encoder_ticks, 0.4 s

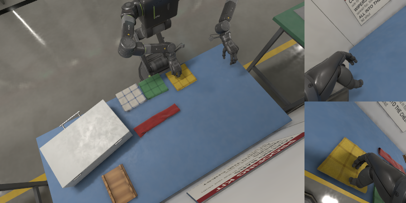R joints 99 31 -117 116 48 -68 99, 450 -90 869, -6 0 -100, 100 0 -6, 34, tips 15 22 125, 24 71 126, 6 72 125, -10 40 66, -21 39 60. L joints 112 46 -121 103 41 -48 84, 608 224 991, 31 1 -95, -95 -1 -31, 60, tips 15 -10 124, 24 -84 125, 6 -84 125, -10 -40 66, -22 -39 59. Torso joints 289. Base. Camera 1022 -525 2019, -36 13 -92, 47 88 -6
3179,2404,714,3371,2595,1280,3177,34,15,22,125,24,71,126,6,72,125,-10,40,66,-21,39,60,3322,2575,675,3215,2514,1498,3000,60,15,-10,124,24,-84,125,6,-84,125,-10,-40,66,-22,-39,59,289,0,0,2048

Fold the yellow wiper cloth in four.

3178,2454,704,3456,2562,1250,3205,35,15,22,124,23,71,124,6,72,125,-10,40,66,-21,39,60,3322,2575,676,3214,2514,1498,2999,60,15,-9,124,24,-85,125,6,-84,125,-10,-40,66,-21,-39,59,289,0,0,2048
